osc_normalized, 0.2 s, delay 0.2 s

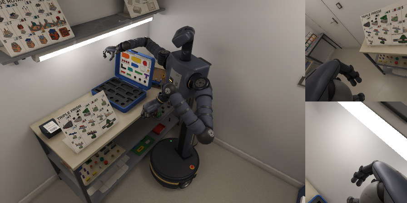R 433 -524 440, 26 -33 -91, 58 -70 41, 30, tips 14 25 125, 24 69 126, 7 69 125, -10 41 66, -21 39 60. L 437 202 386, -1 0 -100, -94 34 1, 21, tips 15 -29 125, 24 -65 125, 7 -65 125, -10 -41 66, -21 -39 60. Base. Camera 849 925 1192, -39 -66 -64, -87 50 2

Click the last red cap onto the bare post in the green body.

[0.000, 0.000, 0.000, 0.000, 0.000, 0.000, 0.39, 0.000, 0.000, 0.000, 0.000, 0.000, 0.000, 0.000, 0.000, 0.000, 0.000, 0.000, 0.000, 0.000, 0.000, 0.000, 0.000, 0.000, 0.000, 0.000, 0.000, 0.000, 0.55, 0.000, 0.000, 0.000, 0.000, 0.000, 0.000, 0.000, 0.000, 0.000, 0.000, 0.000, 0.000, 0.000, 0.000, 0.000, 0.000, 0.000, 0.000]
